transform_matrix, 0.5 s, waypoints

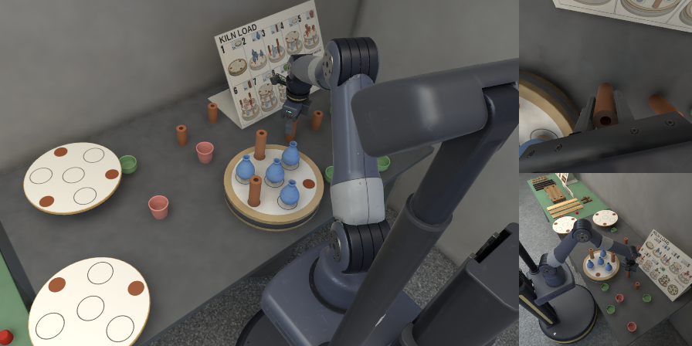R 531 -240 54, 0 0 -100, 47 -88 0, 30. Base. Camera -151 501 974, 48 -44 -75, -61 -79 7
matrix: 0.882 0.471 0.000 0.531 0.471 -0.882 0.002 -0.240 0.001 -0.002 -1.000 0.054; gripper: 0.030
base: 0.000 0.000 0.000

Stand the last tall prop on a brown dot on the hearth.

matrix: 0.882 0.471 0.001 0.520 0.471 -0.882 0.002 -0.235 0.001 -0.001 -1.000 0.113; gripper: 0.024
